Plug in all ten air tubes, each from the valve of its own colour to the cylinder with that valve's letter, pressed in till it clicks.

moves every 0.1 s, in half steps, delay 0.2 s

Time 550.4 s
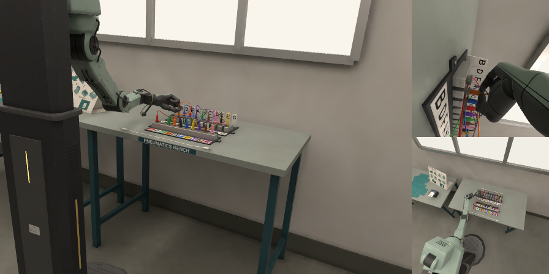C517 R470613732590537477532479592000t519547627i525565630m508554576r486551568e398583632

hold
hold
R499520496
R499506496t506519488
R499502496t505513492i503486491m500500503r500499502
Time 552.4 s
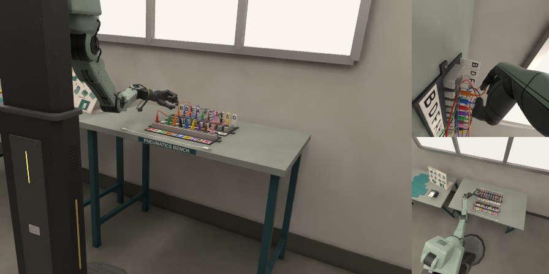C517 R464604733590537477532481593011t522534629i523578630m508552589r487548580e395584632

R494440502
R494444502
R496466501
hold
hold
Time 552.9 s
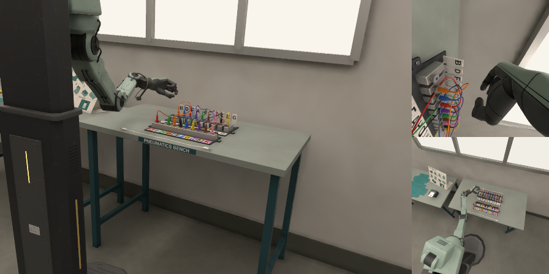C517 R462589734590537477532481593011t522534629i523578630m508552589r487548580e395582633

hold
hold
R497480495504500509500
R492464488508498519500
R480470470511498527500
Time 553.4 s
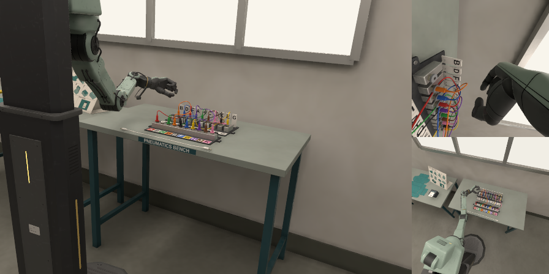C517 R461587733588542478532481593011t522534629i523578630m508552589r487548580e395582633

R466486453512500535500
R454502439513500537500
R448516431511500538500
R441530424511500541500
R437536417512500543500
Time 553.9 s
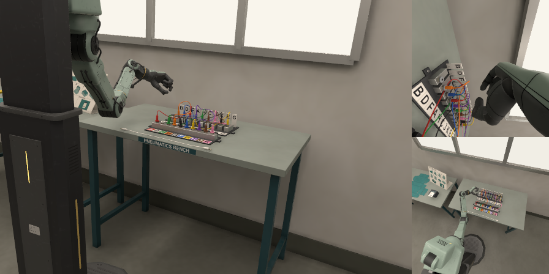C517 R449587719569571487537481591011t522534629i523578630m508552589r487548580e394591624

R433540412511500541500
R435542411510500539500
R435546411510500539500
R435548411508500540500
R436548413506498542500
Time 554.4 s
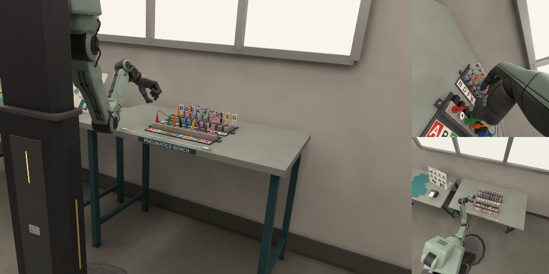C517 R429600695538592498541485590011t522534629i523578630m508552589r487548580e392605605

R441550417508498543500
R448552427506500542500
R456554435506500542500
R469558451506500542500
R479558466506500537500
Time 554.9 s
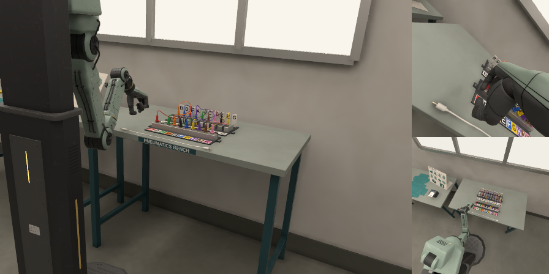C517 R414612676504600506543493590011t522534629i523578630m508552589r487548580e392615581

R489548481506500530500
R499538491505500521500
R503526498502500513500
R502516499500500507500
hold
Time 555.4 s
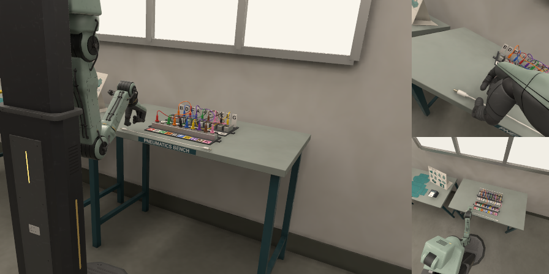C517 R410624671480597510544500590011t522534629i523578630m508552589r487548580e392618568

R500502500
hold
hold
R484508508500498500500
R468518517501496502500
R463522520501496502500
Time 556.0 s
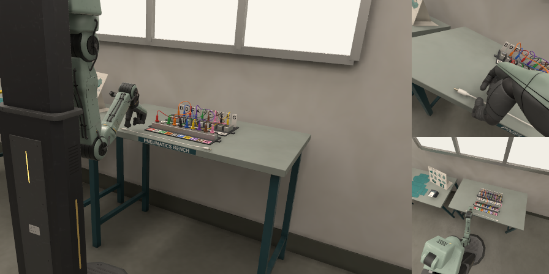C517 R410625672479597510544500590011t522534629i523578630m508552589r487548580e391618568

R465520519500496500500t500501500
R476522514
R486524507t501500500
R494518502t500501500
R499512498i500498500
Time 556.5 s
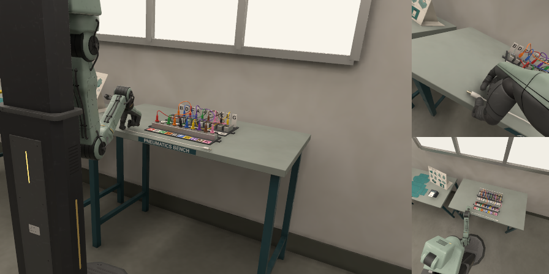C517 R401631676478597509541500591011t522535629i523578630m508552589r487548580e390618567

R500506500t500504500i501495500
hold
Ri501495500
Rt499502500i500495500
Ri500495500
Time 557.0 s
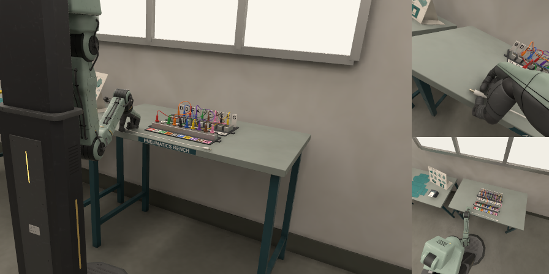C517 R401633676478597510541500591005t523538628i524573630m508552589r487548580e390618566

Rt499502500i500495500
Rt500499500i500498500
Rt501504498i501495497m500500499r500500499
Rt501511495i502489494m500500496r500500496
R500500500t502517492i503485491
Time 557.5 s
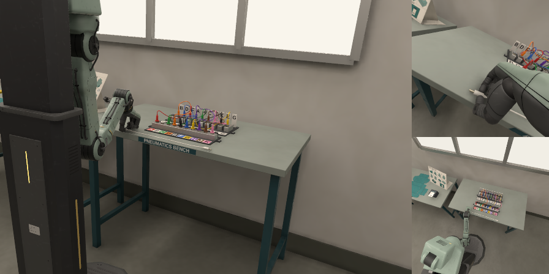C517 R401633677478597510541500591001t522540628i524568631m508552589r487548580e390618566

R500494500m500500496r500500496
R500488500t502513494i502489494m500500496r500500497
R500476500t501509497i500492497m500500496r500500497
R500466500t501507498i500494498m500500496r500501497
R502456499498498494500m500500496r500501497
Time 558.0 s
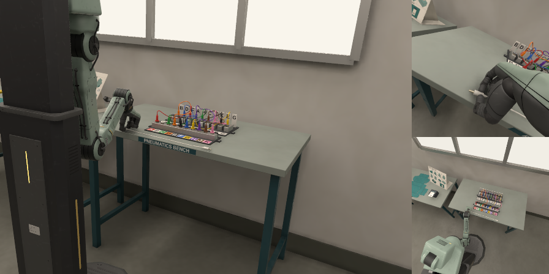C517 R401632676478597510541500591000t522542627i525566629m508552583r487548574e390618568

R503446498497498488500m500500496r500501497
R504442499494500477500t501508496i501492496r500501497
R504440499491500470500t502510495i502490494m500501498
R503436498490498463500t502512494i502489493r500501498
R504434499489498459500t502513493i503487492m500502499r500502498
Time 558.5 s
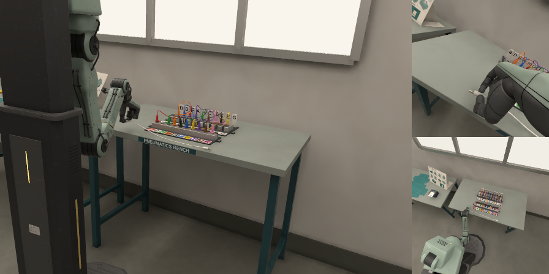C517 R402618676491599507540497592000t522542628i525567631m508552577r487550569e390616578

R504430499489498459500t502515492i503486491m500501499
R504426499488500457500t502516492i503484490
R506420498490500456500
R508416497488500457500t502518491i502482489
R508412494488500457500
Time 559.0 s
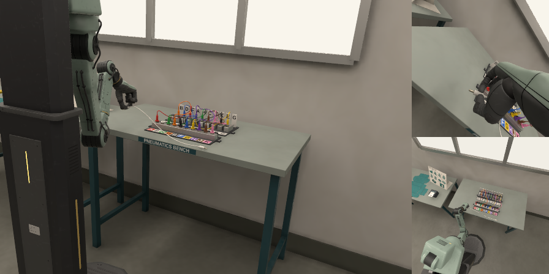C517 R405595675533594497536490593000t523543628i526566631m508554576r486552567e384611594

R508408494487500456500
R510406493485500457500
R510404493485502457500
R512404492485502457500
R512406489486502459500
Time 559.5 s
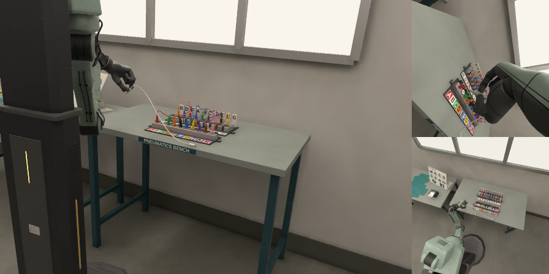C517 R409572673564576488533488594000t523543628i526566631m508554576r486552567e374602609

R511408488485502460500
R511410488485504460500
R512414489485504460500
R512418489484504462500
R512426489488502467500
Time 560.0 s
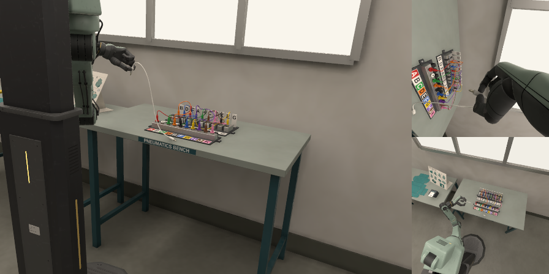C517 R413544669587544477530489595000t523543628i526566631m508554576r486552567e367595617

R512434489489502473500
R510442490492502481500
R510448493497502488500t503516492i502484490
R508456494498500494500t503518490i502482488
R508466494t503518491
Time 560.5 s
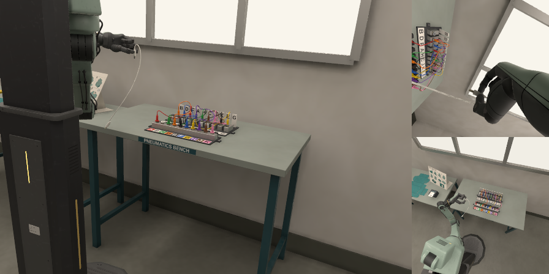C517 R417523666594518472530491595000t523543628i526566631m508554576r486552567e365590622

R505482497t503516492i504484490
R502494499t502512494i502488492m500500499
Rt502508496i502492495r500500499
hold
hold
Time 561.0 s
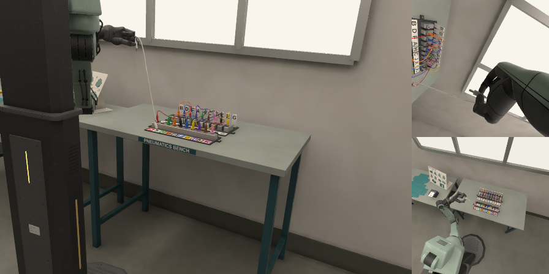C517 R418518665594517472530491595000t523542628i525566631m508554575r486552567e364587625

Rr500500501
R502500496500502500500
R507500488500504500500
R513500479502506499500
R517502472502510499500
